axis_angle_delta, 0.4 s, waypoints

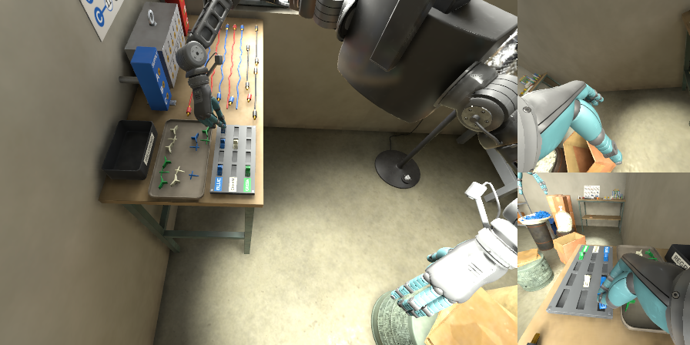R 455 -255 47, -35 38 -86, 77 64 -3, 0, tips 14 38 124, 17 52 126, 6 44 67, -10 42 60. L 424 394 187, 0 0 -100, -100 0 0, 96, tips 15 12 123, 21 -106 124, 4 -106 125, -13 -107 122. Camera 731 234 700, -35 -36 -87, -78 62 5

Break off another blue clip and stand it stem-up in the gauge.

right position: -0.2 0.1 -1.4; rotation: 0.81 0.10 -0.58 0.9; thumb: 0.0 0.5 -0.2; index: 0.1 -0.5 -0.1; middle: 0.0 0.0 -0.1; ring: 0.0 0.0 0.0
left position: 0.0 0.0 0.0
